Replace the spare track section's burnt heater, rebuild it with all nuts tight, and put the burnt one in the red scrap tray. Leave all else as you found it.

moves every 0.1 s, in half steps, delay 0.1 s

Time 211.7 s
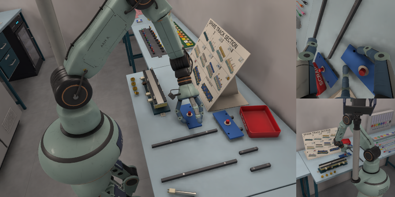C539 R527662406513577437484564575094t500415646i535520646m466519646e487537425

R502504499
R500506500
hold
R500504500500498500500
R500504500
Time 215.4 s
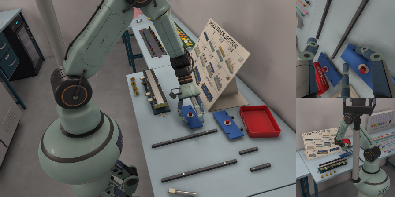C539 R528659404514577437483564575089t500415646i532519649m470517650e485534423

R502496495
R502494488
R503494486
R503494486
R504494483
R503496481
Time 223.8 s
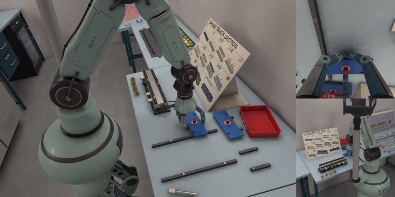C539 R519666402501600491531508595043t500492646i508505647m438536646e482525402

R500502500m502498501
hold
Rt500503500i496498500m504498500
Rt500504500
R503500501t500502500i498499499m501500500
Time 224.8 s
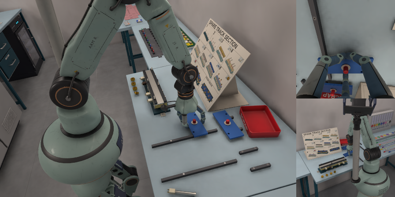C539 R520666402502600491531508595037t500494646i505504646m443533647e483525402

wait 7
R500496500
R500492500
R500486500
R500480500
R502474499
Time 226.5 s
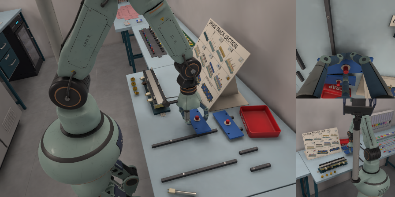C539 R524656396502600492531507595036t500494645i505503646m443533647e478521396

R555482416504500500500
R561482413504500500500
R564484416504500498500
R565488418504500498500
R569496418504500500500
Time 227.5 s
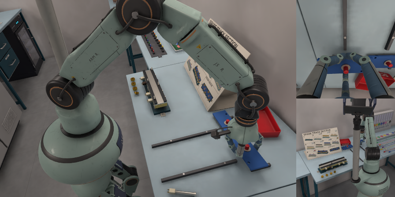C539 R559655354499600500530500595036t500494645i505503646m443533647e495540374

R515510485
R503502497
R500498500
hold
hold
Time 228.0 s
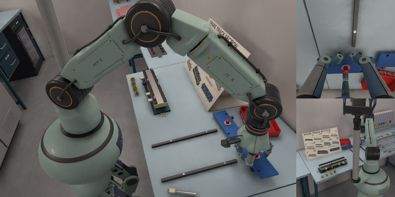C539 R562657351500600500530500595036t500494645i505503646m443533647e497543372

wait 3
R500516500
R500530500
R500532500
R500524500
R498512501
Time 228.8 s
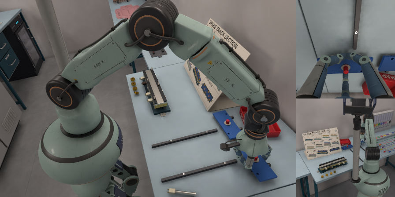C539 R562663351500600500530500595036t500494645i505503646m443533647e499546372

hold
R500500500
hold
Rt500496502i499499499m496502500
Ri503502501
Ri503502501m496503500
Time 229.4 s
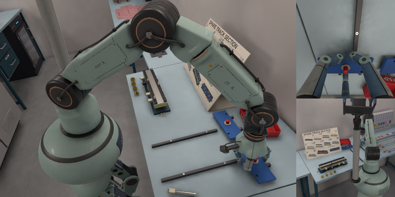C539 R562664351500600500530500595039t500492646i506503646m441534647e499546372

Rt500499500m496502500
Rm499501500
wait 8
R496500500
R493498499
R496488500
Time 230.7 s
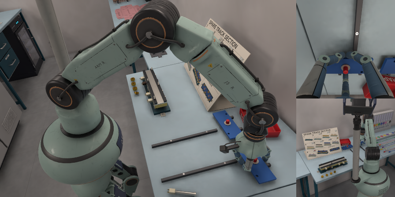C539 R561664351500600500530500595045t500490647i508505647m438536647e499546372

R498476501m501500499
R500470500
R500474500
R500484500
R500494500
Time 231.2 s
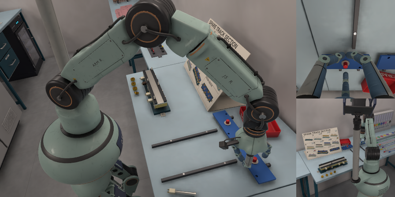C539 R561658351500600500530500595044t500490647i508505647m439535646e496542372

hold
hold
Rt500496501i503502501m499500500
Rt500480506i518510506m497502501
Rt500459507i540523506m493504501
Rt500446502i547527502
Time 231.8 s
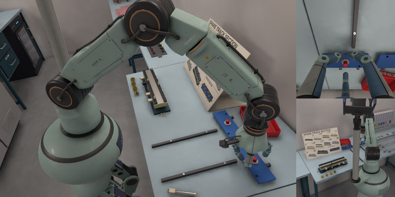C539 R561658351500600500530500595062t500478651i518510651m437537647e496542372

Rt500455497i542524496m494503500
Rt500472495i529517493
Rt500484495
Rt500489496
hold
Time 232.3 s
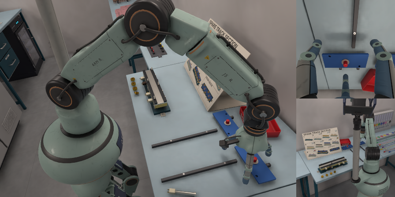C539 R561658351500600500530500595142t500421648i569540648m429541647e496542372

hold
R494486518500504500500t500513500i491494499m510494500
R486468539500506500500
R475456559500510500500t500512499i491495499m509495499
R466454573501514502500t500507499i491495499m508495499
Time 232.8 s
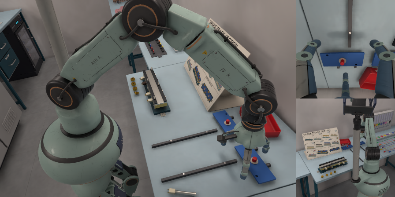C539 R559653357500600500534500594126t500429647i561535647m438535647e492536377

R455456582499518503500t500506500i490494500m509495500
R448464587499520503500t500505500i489494500m510494500
R443472590500522504500t500506500i489494500m510494500
R440480589500524504500t500507500i489494500m510494500
R436486588500526504500t500508500i489494500m510494500
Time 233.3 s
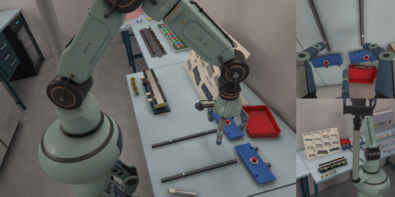C539 R545643380499600499551501586098t500439646i547527646m452527647e480523389

R434488589500526504500t500508500i490494495m510494497
R432490590499528503500t500509500i490494491m510494493
R432490585499528503500t500509500i489493487m510494489
R432490585500528504500t500510499i490494491m511494489
R433488587500528504500t500512493i495497495m510495493
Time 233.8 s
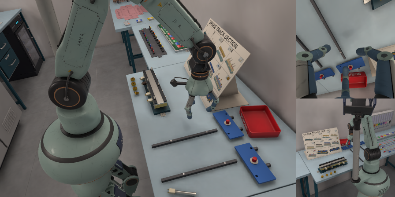C539 R526640404496600498571504570063t500452647i529517636m468518638e468515399

R433488587500528504500t500512489i497499498m504498496
R433488587500528504500t500512488i497499499m502499499
R434488589499528503500t500510492m502499499
R436490588499526503500t500504500i497498499m503498499
R436494590500526504500t500500504i493496497m508495497
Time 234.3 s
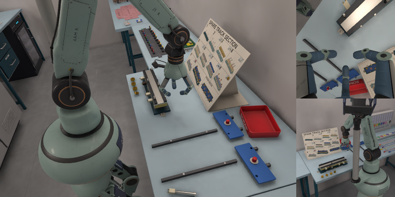C539 R507637428494600497587507549041t500471633i524514633m476514633e457510406

R438500589500524504500t500497501i500499500m501500500
R440508593499522503500t500501497
R442514594499520503500t500504496
R448522587499518503500i501501501m498501501
R454528581501516502500
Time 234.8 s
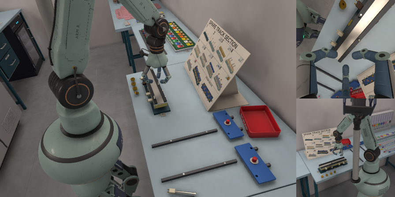C539 R489639452491600497595509529038t500472633i523513632m478513632e455512416

R465526565501510502500
R478520544501506502500
R490510522
R497504508
hold
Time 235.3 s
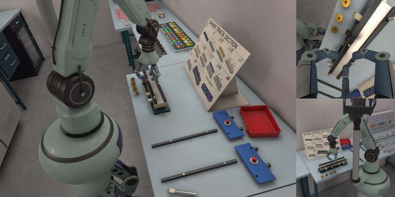C539 R482644464490599497597510522038t500473632i523513633m477514633e456514423

R500500500
hold
hold
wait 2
R502518499
R502536499501500502500
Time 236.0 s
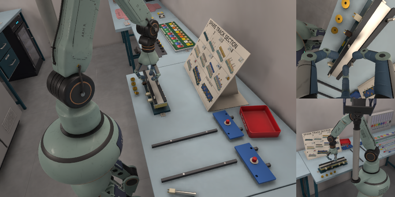C539 R482644465490599497597510522038t500473632i523513633m477514633e456515424

R504544498
R504542498
R500534500502500499500
R500522500
R500510500
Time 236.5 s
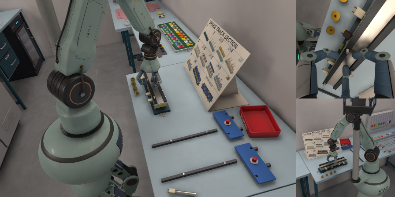C539 R483655464489599498597511522037t500473632i523513633m477514633e462520429

hold
R500502500
hold
Rt500505500i496498500m504498500
hold
Ri496498500m504498500
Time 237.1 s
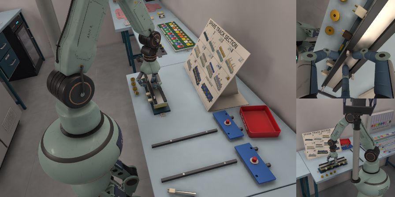C539 R483655464490599498597510522033t500476632i521512633m478512632e462520429

Rt500503500i496498500m504498500
Rt500503500i496498500m504498500
Rt500498500i496498500m504498500
Ri496498500m504498500
Ri496497500m504498500
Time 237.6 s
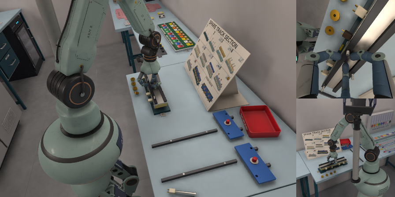C539 R483655464489599498597511522023t500478633i516509633m484509632e462520429

Ri496497500m504498500
Ri496497500m504498500
Ri495498500m504498500
Ri495498500m504498500
Ri495497500m504497500
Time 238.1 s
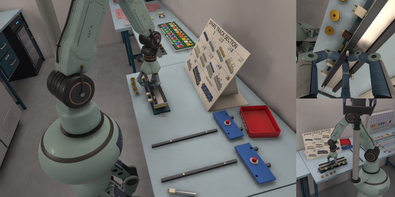C539 R483655464489599498597511522016t500476633i510506633m490506633e462520429

Ri495497500m504497500
Ri496497499m504497500
Rt500505499i497497497m503498498
R497502499t500511496i490494491m510494492
Rt500512495i488492489m512493489
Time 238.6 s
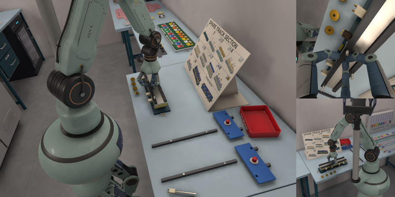C539 R483655464489599498597511522010t500477632i506504634m493504633e462520429

Rt500508497i491494493m509495493
Rt500504499i494496496m505496496
hold
Ri495495496
Rt500504498
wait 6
